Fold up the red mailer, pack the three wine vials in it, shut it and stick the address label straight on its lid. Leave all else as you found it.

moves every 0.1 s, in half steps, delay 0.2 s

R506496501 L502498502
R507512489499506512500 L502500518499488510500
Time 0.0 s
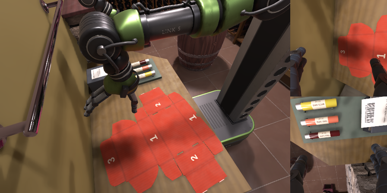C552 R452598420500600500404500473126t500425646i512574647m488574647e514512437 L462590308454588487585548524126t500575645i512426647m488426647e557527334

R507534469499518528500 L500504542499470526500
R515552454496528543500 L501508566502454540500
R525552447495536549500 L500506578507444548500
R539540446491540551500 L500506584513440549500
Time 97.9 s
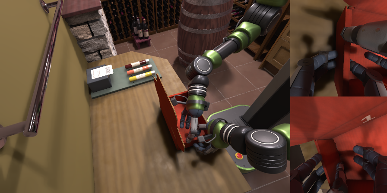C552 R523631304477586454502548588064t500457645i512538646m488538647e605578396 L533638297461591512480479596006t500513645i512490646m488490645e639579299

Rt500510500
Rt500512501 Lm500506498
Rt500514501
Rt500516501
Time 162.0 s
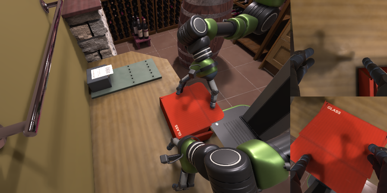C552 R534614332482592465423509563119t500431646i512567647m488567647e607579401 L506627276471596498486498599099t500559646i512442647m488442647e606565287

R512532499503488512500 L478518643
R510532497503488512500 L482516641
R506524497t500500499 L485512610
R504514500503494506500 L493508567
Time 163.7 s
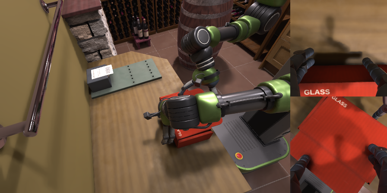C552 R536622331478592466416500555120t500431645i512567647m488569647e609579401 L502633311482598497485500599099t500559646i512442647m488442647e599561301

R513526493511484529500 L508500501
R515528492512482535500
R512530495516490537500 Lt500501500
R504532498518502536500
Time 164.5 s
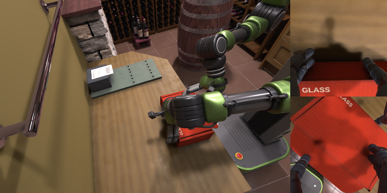C552 R537628330456586475417472548120t500431646i512567647m488569646e616580404 L505633311482598497485500599100t500559646i512442647m488442647e602564301

R482508502509528513500
R482504502507524509500
R480498502503520506500t500504502
R482490502500516502500t500506503 Lt500499500
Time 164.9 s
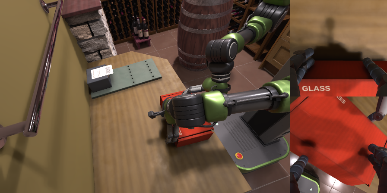C552 R536628330447583486427463557123t500428643i512567647m488568646e618581404 L504633312482598497485500599100t500560646i512442647m488442647e602563301

R482482502498510500500t500508504
R484474502494508497500t500511505
R484466502489504495500t500512505 L510500503500498500500m500500499
R486462501487504491500t500512504
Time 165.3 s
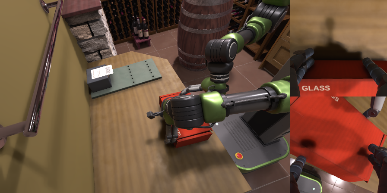C552 R534627331447584490431464562126t500424643i512567647m488568646e617581403 L504633311483598498485500599100t500559646i512442647m488442647e601563301

R486464501487502491500t500512504
R484464502489502489500t500511503
R482466500489502489500
R480466500489502489500
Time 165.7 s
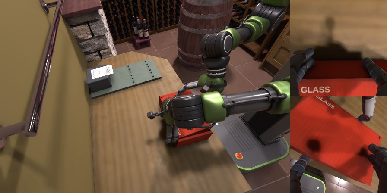C552 R532623331451586486429470564121t500430646i512567647m488568646e615580402 L504633311483598497484500599099t500559646i512442647m488443646e602564301

R480470502487506489500 Lt500500499m500498500
R480474502487510489500
R484480502 L506498501
Rt500507501 Lt500501500
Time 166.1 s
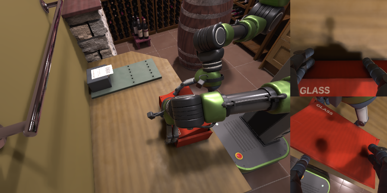C552 R530618330457588481428479566119t500432646i512567647m488568646e612580401 L504633311483598497484500599099t500559646i512442647m488443646e602564301

hold
Rt500505501
Rt500504501
hold
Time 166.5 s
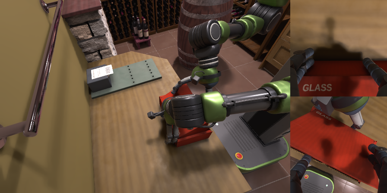C552 R528616330459589478429484568117t500434646i512567647m488569646e610579401 L504633311483598497484500599100t500559645i512442647m488442646e602564301

R498500502t500503501
R500506502502508500500m500499501
R504516504508514499500t500502501 Lt500500501
R508522503510516499500
R511526505508512501500t500502501m500498500
R517524504502502500500m500499500 Lt500499500m500499500
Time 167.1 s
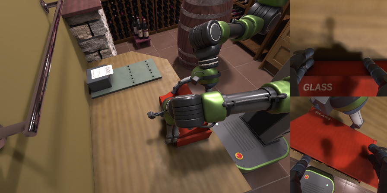C552 R528616331459589480430483570118t500433646i512567647m488568647e610579400 L504633311483598497484500599101t500560645i512442647m488442646e602564301

R521520506496492496500 Lt500501500
R527516505491478491500t500502500 Lt500497500i500503500m500503500
R528512503486468485500t500501500 Lt500493501i500506501m500506501
R530514501486464483500t500499500m500496501 Lt500491501i500507501m500507501
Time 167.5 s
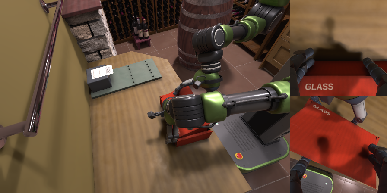C552 R531620331459590484431481570119t500432646i512567647m488569646e612580401 L504633311483598497485500599100t500560646i512442647m488442647e602564301

R528514499486464481500t500497499m500495501 Lt500502500i500497500m500498500
R524514498488470483500m500494501 Lt500505499i500495499
R516512498491480487500m500494502
R510512499493488489500m500493502
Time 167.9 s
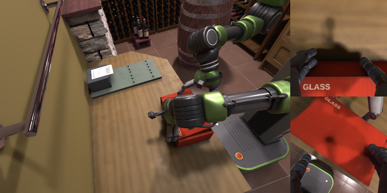C552 R535622331469591472419490558119t500432646i512567647m488571646e611580402 L505633312483598497485500599090t500554647i512447648m488447647e602564301

R506514499
R504512500495498492500m500492503
Rm500492503
Rm500492503
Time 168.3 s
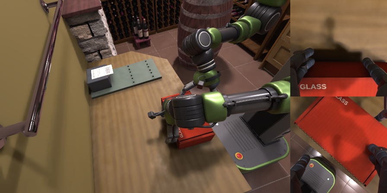C552 R537624331477591466414497550121t500431645i512567647m488570645e609579401 L505633312483598497485500599100t500559646i512442647m488443647e602564301

hold
R502506500m500491503
hold
R502504500t500503500i500498500m500491502 Lt500498500i500503500m500502500
R500482502500500498500t500511500i500490500m500487501 L498496498t500489500i500511500m500510500
R495452507500498502500t500512500i500489500 L492492497t500488500i500512500m500512500
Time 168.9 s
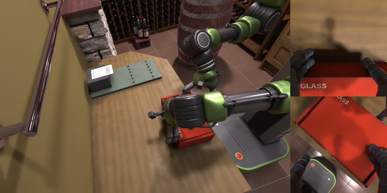C552 R537625331478591466414498550120t500431645i512567647m488570646e609579401 L505633312483598497485500599100t500559646i512442647m488443647e602564301

R473438529504494516500t500512500i500490500m500488500 L488488497t500489500i500512500m500512500
R443440556507490533500t500511500i500489500m500490500 L487482495t500489500i500512500m500512500
R422456582511486549500t500512500i500489500m500489500 L491476495t500488500i500512500m500512500
R409468596514484557500t500512500i500489500m500489500 L495468492t500488500i500512500m500512500
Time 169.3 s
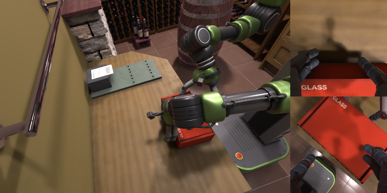C552 R536620332476591466413496549096t500443646i512557647m488557647e609579401 L503633311483598497485500599077t500548646i512453646m488454647e601563301

R402474600516484561500t500512500i500489500m500489500 L499460490t500488500i500511500m500511500
R400478603518484562500t500512500i500489500m500489500 L501456488t500493499i500505499m500505499
R398480603519484564500t500512500i500489500m500488500 L507456485t500498500i500501500m500502500
R398482603519482564500t500512500i500488500m500488500 L509456485t500494498i500505499m500505499
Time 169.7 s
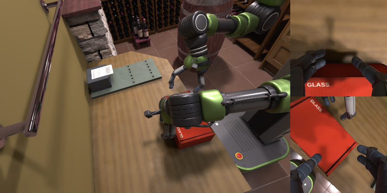C552 R522614346455584469414469541069t500458646i512544647m488544647e610580404 L502628310483598497485500599050t500534646i512467647m488467647e600562300

R396488603519482564500t500512500i500488500m500488500 L512456483500500498500t500483495i500513497m500513497
R394496601516484563500t500506500i500487500m500487500 L516456482500498496500t500499500i500500501m500501500
R391504599516484563500t500506500i500494500m500494500 L520460482502496496500i500498501m500498501
R389512598516484563500i500494500m500494500 L526466481501496494500
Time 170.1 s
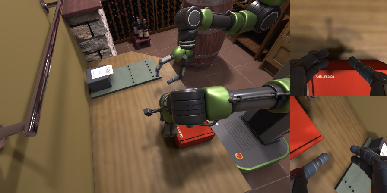C552 R505611362432567471427438529041t500472646i512530647m488531647e612580407 L503622308483598497485500599034t500525644i512474645m488474646e601563300

R387520596516484561500t500506499i500496499m500496499 L532472481501496494500
R387526594516486561500t500501500m500497500 L538478480501494492500
R385530592516486559500i500499500m500498500 L542484480501494490500
R384532590516486559500t500499500 L542486482503492490500
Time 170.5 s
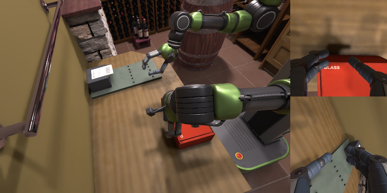C552 R487612377416544468449415517026t500478646i512522647m488522647e611580409 L506616305485599498483500598039t500529645i512472646m488473646e603564298

R384534588516486559500 L542488482503492490500
R386534586516486557500 L544490481503494490500
R392534567513492545500 L544490481501494490500
R402532542509496529500 L544490481501494490500
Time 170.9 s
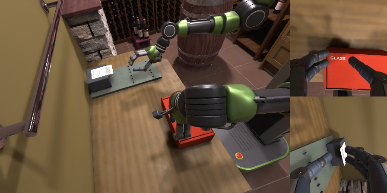C552 R468616391409519463477403506025t500478645i512521647m488520647e601578411 L512614302491600498479500598039t500529645i512472646m488473646e607567297

R430524519506500516500 L535492486501494492500
R460514504503500508500
hold
hold
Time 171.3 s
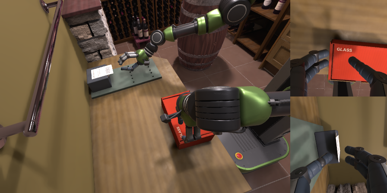C552 R452621399409503459497400500025t500478645i512521647m488520647e584571414 L519613299496600499476500597039t500529645i512472646m488473646e610569297

hold
hold
R481498494
R465498489
